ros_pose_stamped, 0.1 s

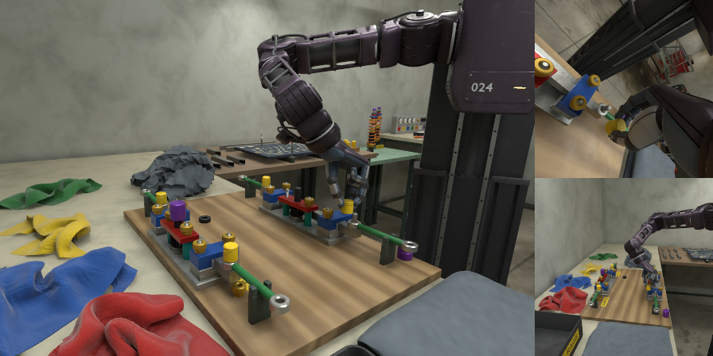R 319 -242 126, 17 20 -97, -78 62 -1, 14, tips 13 25 104, 20 52 105, 5 52 105, -8 34 48, -18 35 43. Base. Camera 928 -140 319, -89 -39 -25, -41 91 3
pose: {position: {x: 0.3191, y: -0.2423, z: 0.1260}, orientation: {x: -0.431, y: 0.893, z: 0.052, w: 0.121}}
gripper: {position: 0.0143}
thumb: {thumb_x: 0.0129, thumb_y: 0.0254, thumb_z: 0.1041}
index: {index_x: 0.0201, index_y: 0.0524, index_z: 0.1052}
middle: {middle_x: 0.0053, middle_y: 0.0522, middle_z: 0.1051}
ring: {ring_x: -0.0081, ring_y: 0.0345, ring_z: 0.0480}
little: {little_x: -0.0181, little_y: 0.0347, little_z: 0.0428}
base: {forward: 0.0000, left: 0.0000, turn_left: 0.000}

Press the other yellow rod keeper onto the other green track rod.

pose: {position: {x: 0.2873, y: -0.2327, z: 0.1261}, orientation: {x: -0.488, y: 0.863, z: 0.062, w: 0.113}}
gripper: {position: 0.0000}
thumb: {thumb_x: 0.0156, thumb_y: 0.0468, thumb_z: 0.0955}
index: {index_x: 0.0181, index_y: 0.0412, index_z: 0.1011}
middle: {middle_x: 0.0048, middle_y: 0.0413, middle_z: 0.1002}
ring: {ring_x: -0.0082, ring_y: 0.0346, ring_z: 0.0479}
little: {little_x: -0.0175, little_y: 0.0340, little_z: 0.0432}
